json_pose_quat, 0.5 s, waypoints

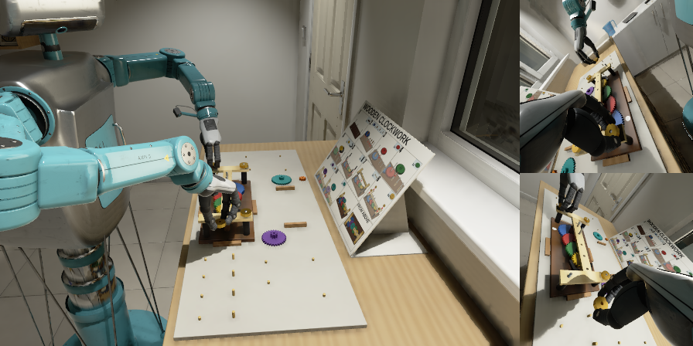R 429 -204 114, 0 -1 -100, 74 67 0, 19, tips 15 28 124, 24 62 126, 7 62 125. L 390 135 97, 0 0 -100, -34 94 0, 19, tips 16 -27 124, 25 -61 126, 7 -62 125. Base. Camera 480 -863 564, 5 89 -45, 100 -6 -1
{"right": {"position": [0.429, -0.204, 0.114], "rotation": [0.001, 0.407, 0.913, -0.002], "gripper": 0.019, "thumb": [0.015, 0.028, 0.124], "index": [0.024, 0.062, 0.126], "middle": [0.007, 0.062, 0.125]}, "left": {"position": [0.390, 0.135, 0.097], "rotation": [0.000, -0.173, 0.985, -0.001], "gripper": 0.019, "thumb": [0.016, -0.027, 0.124], "index": [0.025, -0.061, 0.126], "middle": [0.007, -0.062, 0.125]}, "base": [0.000, 0.000, 0.000]}

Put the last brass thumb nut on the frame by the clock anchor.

{"right": {"position": [0.392, -0.141, 0.118], "rotation": [0.000, 0.271, 0.963, 0.000], "gripper": 0.005, "thumb": [0.019, 0.045, 0.120], "index": [0.023, 0.053, 0.123], "middle": [0.006, 0.056, 0.122]}, "left": {"position": [0.391, 0.135, 0.097], "rotation": [0.001, -0.174, 0.985, -0.001], "gripper": 0.004, "thumb": [0.018, -0.044, 0.119], "index": [0.023, -0.052, 0.123], "middle": [0.006, -0.055, 0.122]}}
